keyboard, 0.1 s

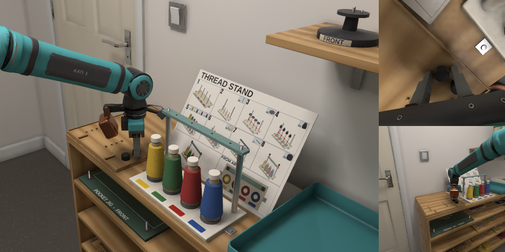R -143 622 1036, 0 100 0, 16 0 -99, 37. Camera 648, 2 46 89, 100 -4 0

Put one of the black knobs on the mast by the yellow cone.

-
